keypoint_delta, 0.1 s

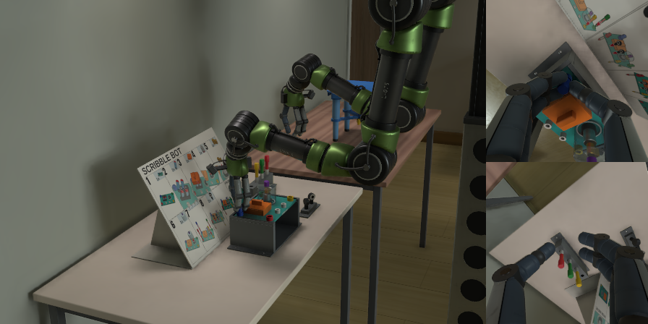R 153 626 2155, 0 100 0, 57 0 -82, 30, tips 0 -24 146, 12 23 146, -12 23 147. L -28 702 1696, 4 99 -10, -33 11 94, 2, tips 0 10 143, 12 -8 145, -12 -10 146. Base. Camera 1579, -1 32 95, 100 2 0

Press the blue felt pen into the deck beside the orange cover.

R486499495503501497498501505t500501500i500499501m500500500 L501501499502499495499500503t500501500 B500500500
